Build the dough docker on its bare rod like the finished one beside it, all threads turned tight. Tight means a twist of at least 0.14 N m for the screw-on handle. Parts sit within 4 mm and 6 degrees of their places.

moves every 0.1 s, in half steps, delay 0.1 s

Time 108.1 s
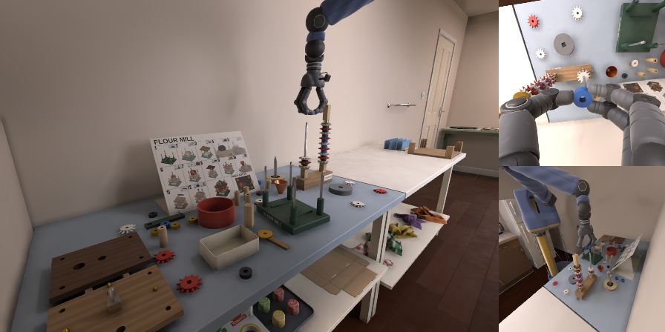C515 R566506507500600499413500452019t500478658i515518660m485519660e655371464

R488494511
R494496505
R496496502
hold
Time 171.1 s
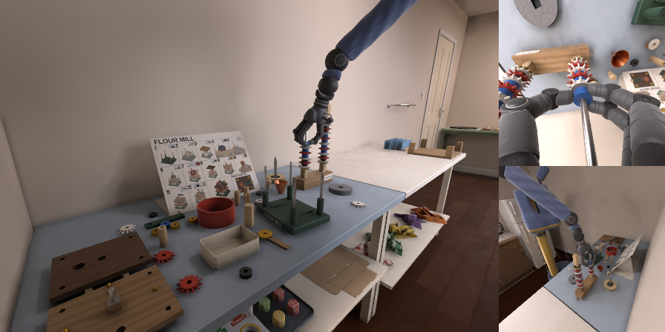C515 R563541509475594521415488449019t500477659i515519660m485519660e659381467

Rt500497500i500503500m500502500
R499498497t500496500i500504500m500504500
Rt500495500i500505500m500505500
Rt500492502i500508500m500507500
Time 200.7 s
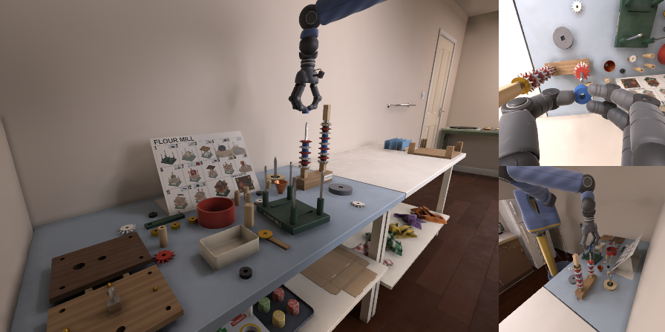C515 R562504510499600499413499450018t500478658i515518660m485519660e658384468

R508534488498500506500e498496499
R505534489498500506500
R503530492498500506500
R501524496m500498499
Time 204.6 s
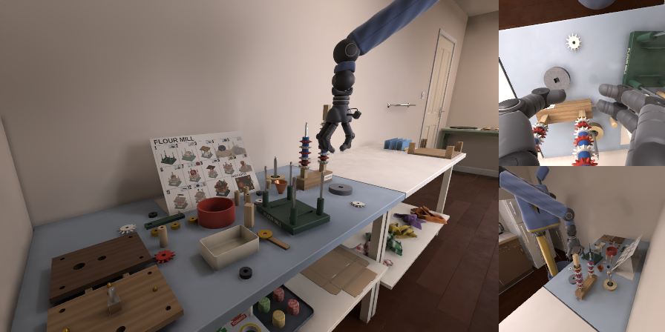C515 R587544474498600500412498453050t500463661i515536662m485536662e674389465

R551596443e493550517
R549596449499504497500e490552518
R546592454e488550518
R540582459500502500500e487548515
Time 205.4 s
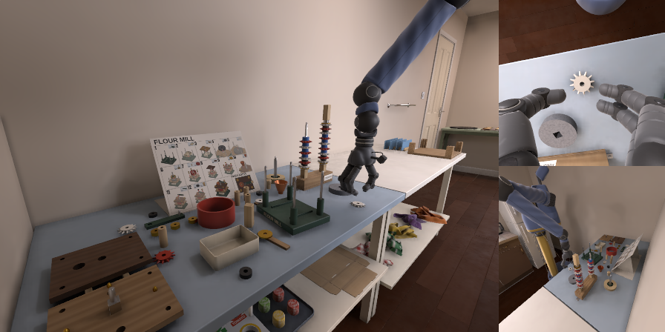C515 R604580457500600500410500457051t500463661i515536662m485536662e671406470

R498510499
R498506499
R499502497
R499500497
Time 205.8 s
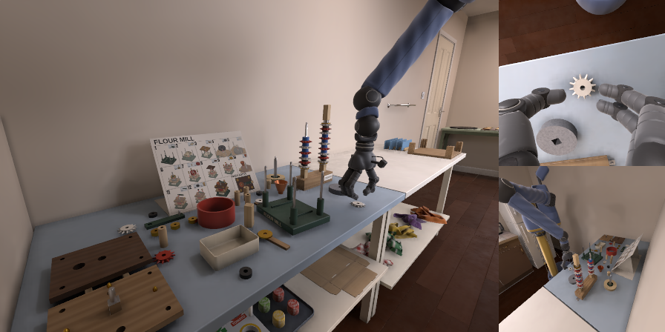C515 R604582456500600500410500457051t500463661i515536662m485536662e669409471

hold
hold
R498510499t500501499i500499499m500499499
R498522499
R499528497
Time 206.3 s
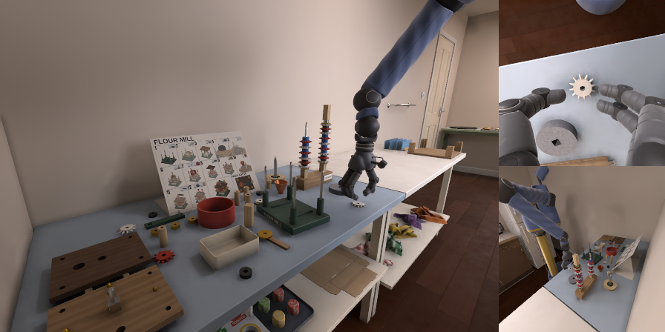C515 R604583456500600500410500457050t500463661i515536662m485536662e669409471

R499528497500502500500t500500499m500500499e484528509
R499524497
R498518499
R499510497
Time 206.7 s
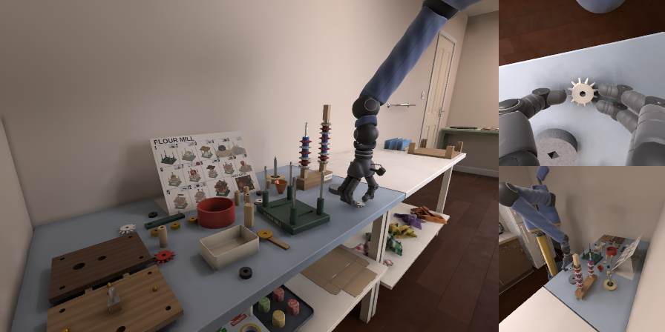C515 R604590456500600500409500458048t500464659i515535661m485535661e665414473

R499504497
R499500497
hold
Rt500504499i500496499m500496499
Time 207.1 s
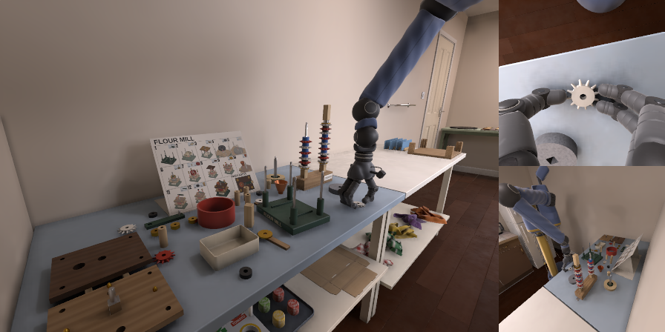C515 R604592456500600500409500458049t500464659i515535661m485535661e665415473

Ri500495499m500495499
hold
Rt500502500i500494500m500495500
Rm500495500
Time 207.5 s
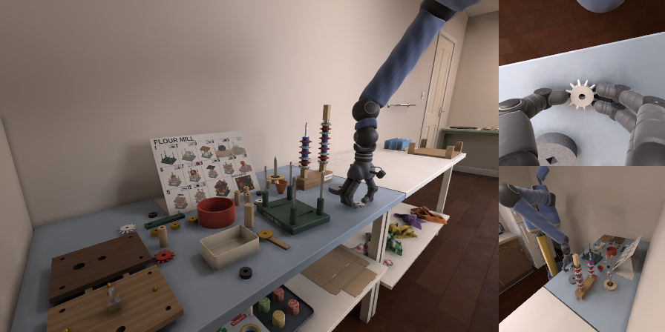C515 R604592456500600500409500458042t500467658i515531660m485531660e665415473

Ri500495500m500495500
Rt500505499i500497499m500498499
Rt500512496i500493497m500493497
Rt500516494i500490496m500491496
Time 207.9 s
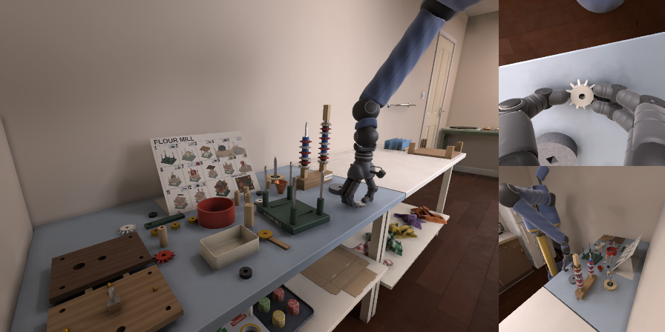C515 R604591456500600500409500458036t500468659i515527660m485527660e665415473

Rt500512495i500492497m500493497
Rt500509496i500494498m500495498
Rt500506498i500496499m500497499
Rt500503498i500498499m500499499
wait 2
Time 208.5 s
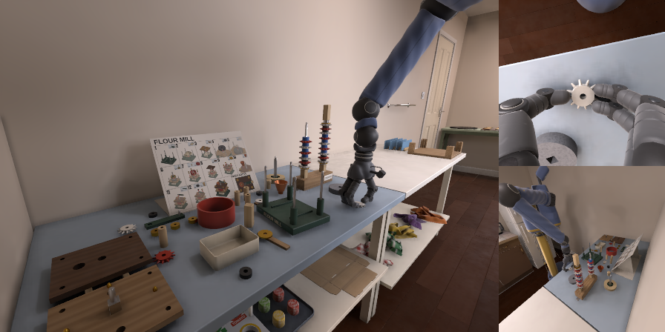C515 R604591456500600500409500458035t500470659i515528660m485528659e665415473

R498498499t500503499
R498494499m500498500
R499492497
R499488497
R499476497
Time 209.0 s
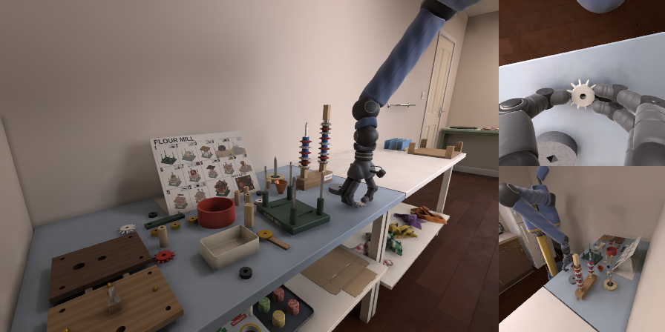C515 R604591456500600500409500458036t500470659i515528660m485528660e665414473

R498460499e517480492
R498448503e522474489
R492442512e518472488
R484432520e515462489
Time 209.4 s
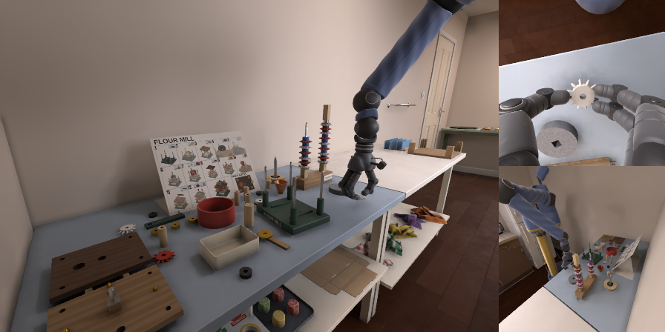C515 R604581458500600500409500458036t500470659i515528660m485528660e670408471

R477418533e515456486
R471404543500498500500e514450483
R467394548e512448482
R464388553500496500500e510448482
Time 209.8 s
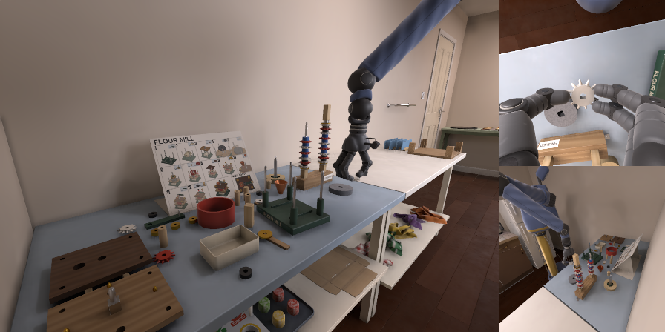C515 R599564465500600500410499457036t500470659i515528660m485528660e674400468

R460388555e500454486
R456392557501496498500e492460490
R452392559501496498500e487462494
R448394561500496500500
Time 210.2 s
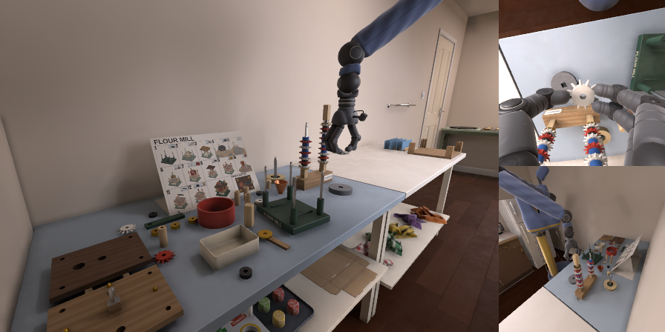C515 R591541477500600500411500454036t500470659i515528660m485528660e676388463

R445396562
R443400563500496500500
R439404565e457480509
R435412570500498500500e448488515
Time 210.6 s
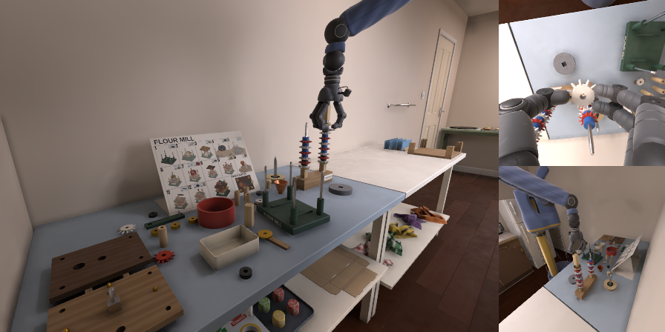C515 R578517492500600500412499452036t500470659i515528660m485528660e670379462

R436422572501498498500e439492519
R439438567
R447452560500498500500
R461468543
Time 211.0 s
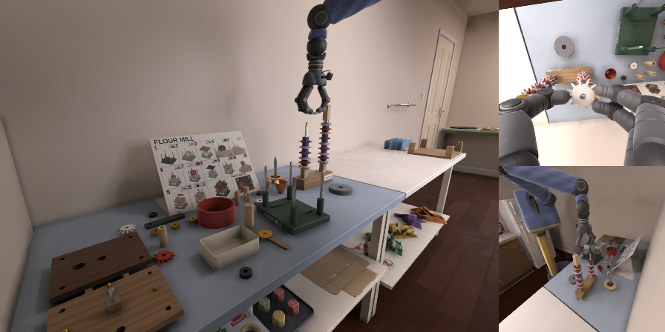C515 R567504505500600499413500451036t500470659i515528660m485528660e662377464

R476480527
R487488513
R493490507
R497494505
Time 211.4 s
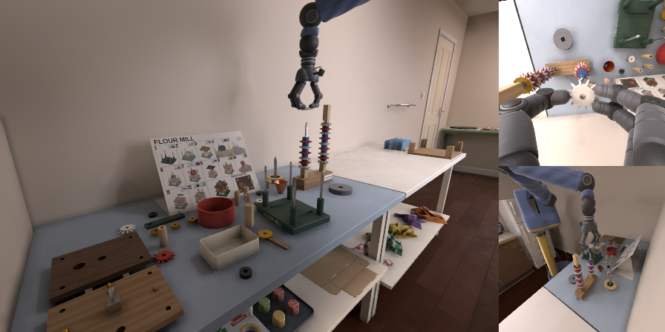C515 R562501511500600499413500451036t500470659i515528660m485528660e655376466

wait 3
R499496497
hold
R501500496
R503514492503500499500
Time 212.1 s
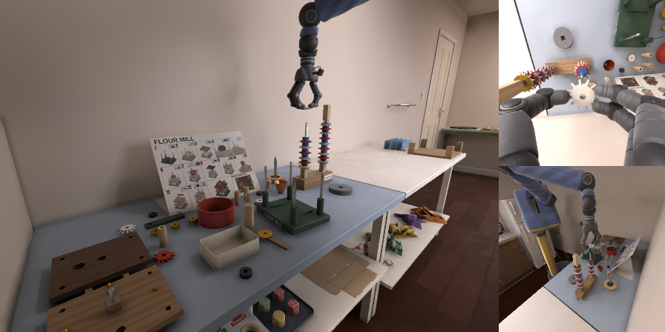C515 R561501512500600499413500451036t500470659i515528660m485528660e654376466

R504528491
R506540487502500501500
R506544487503500502500
R506540487
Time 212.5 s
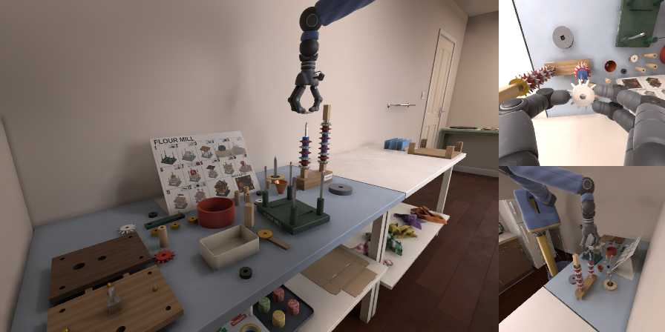C515 R562506510500600501413500451036t500470659i515528660m485528660e655378467

R504534491
R502528494
R501524496
R499526497
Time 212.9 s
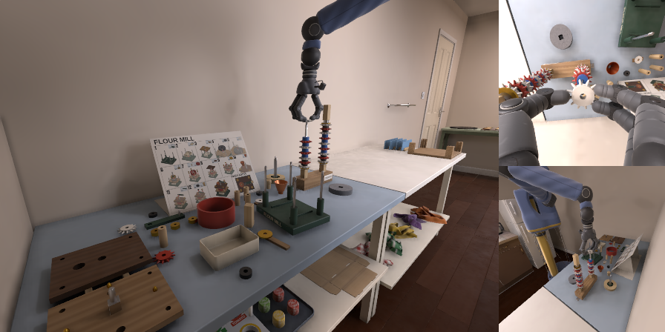C515 R563515509499600502413500450036t500470659i515528660m485528660e655381468

R499532497
R499540497e483528515
R501544498e484532516
R499540497
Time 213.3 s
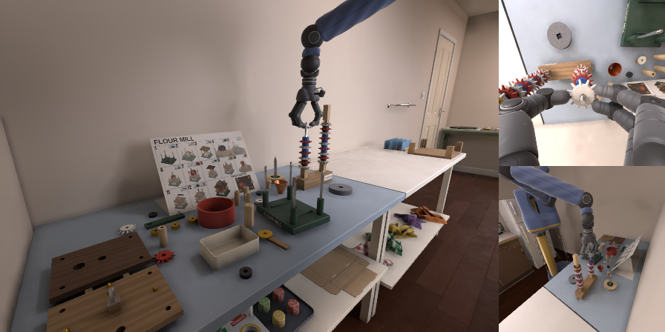C515 R563522509499600502413500451036t500470659i515528660m485528660e653384469

R499532497
R502518497
R501508496i500498500
Rt500501500i500501501m500501501
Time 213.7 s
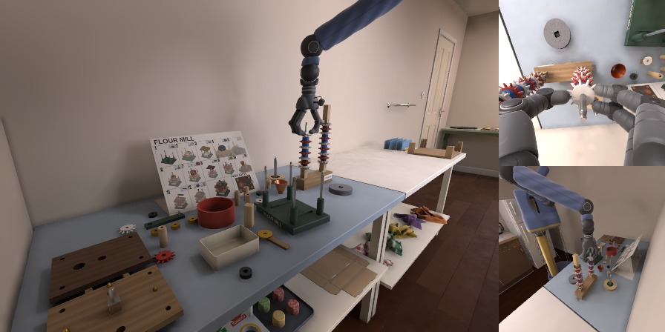C515 R563530509499600502413500451036t500470659i515528660m485528660e652387471

R499498497t500496502i500506504m500506504
Rt500491505i500510505m500509505
Rm500509504
Rt500494503i500507503m500507503
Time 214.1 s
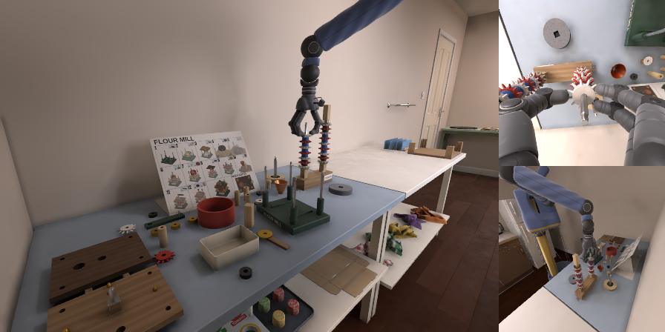C515 R563530509499600502413500451044t500466661i515532663m485532663e651388471

Rt500498501i500503501m500503501
Ri500501500
hold
hold
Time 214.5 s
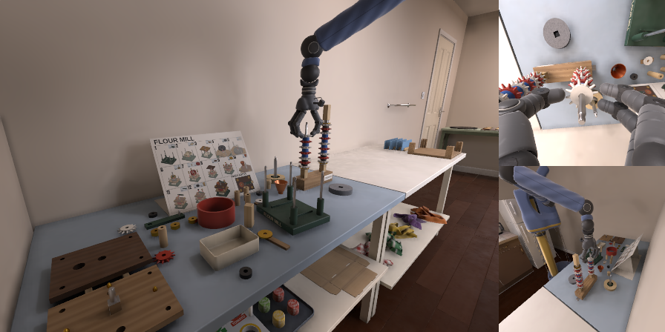C515 R563530509499600502413500451055t500461664i515539666m485538666e651388471

hold
hold
hold
R501496498
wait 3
R503486492
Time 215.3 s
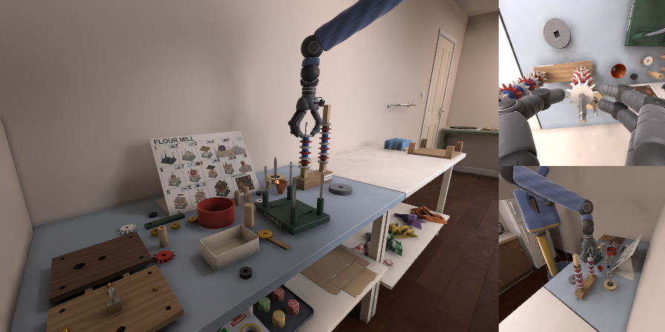C515 R563530509499600502413500451055t500461664i515538665m485538666e652387471

R509478484
R518480466
R528488449t500502497i500495494m500496494
R534494433t500509496i500494498m500494498
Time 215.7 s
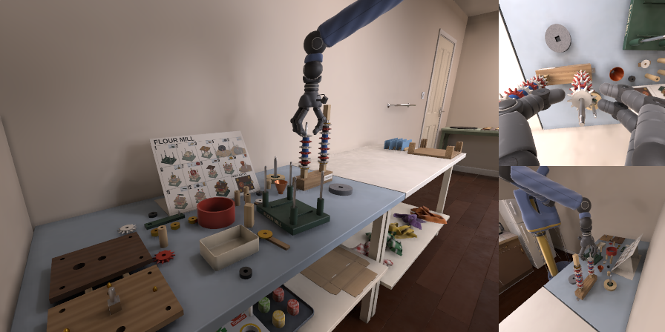C515 R566527504499600502413500450055t500461664i515538665m485538665e655385470

R532496425500498500500t500505499i500496500m500496500e532494488
R515500411t500499499i500498498m500498498e521504495
R498506397498496499500t500504497i500498497m500498497e501510503
R477510385497494498500t500502497e479516513
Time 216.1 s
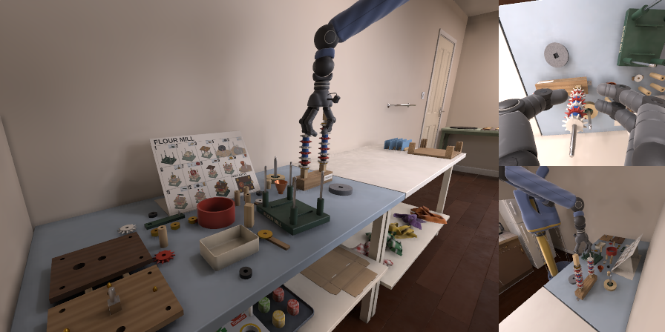C515 R571527487499600503414500450045t500465661i515533662m485533662e662383467

R463514380497494498500t500502498i500495499m500496499e465522520
R457516379496494499500t500503500i500496500m500496500e453528523
R457518379496492499500t500507498i500496498m500496498e444532525
R455518377497492501500t500503500i500499500m500498500e436538526
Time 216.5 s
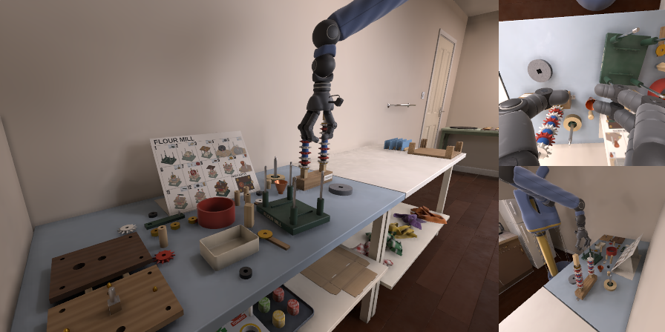C515 R562531459500600501417500445035t500471658i515528660m485529660e654388471

R455520377498492499500t500503499i500496499m500496499e426544530
R455522377498490499500t500498501i500500501m500500501
R454524379498490499500t500502499i500498499m500497499
R454526379500490500500t500498501i500502501m500501501
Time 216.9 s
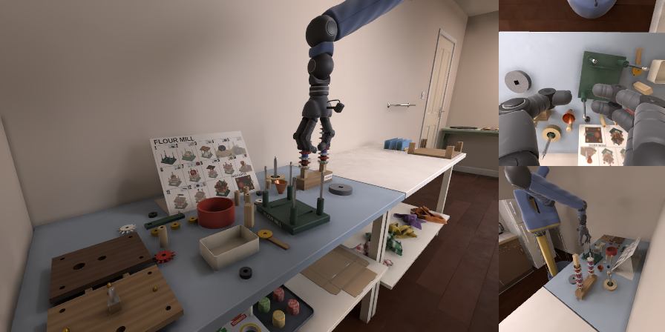C515 R553536433500600500421500439031t500472658i515526659m485527660e636397476

R454526379499490502500
R452530382499490502500e382578514
R447534386498490499500m500501500e377592510
R443538393498492499500e367592499
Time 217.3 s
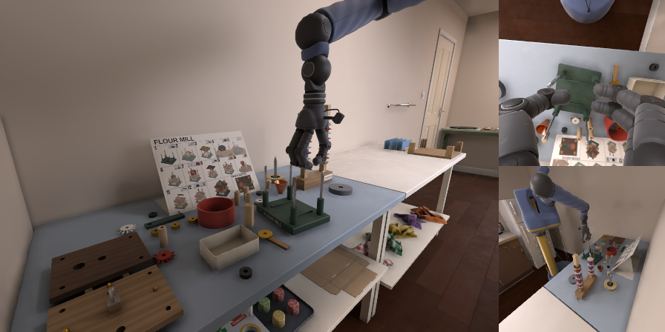C515 R542543409500600500425500434034t500471659i515528660m485527660e610414479

R441542399500492500500e371590490
R435548407502492501500
R435554412500492500500
R428554417499492502500
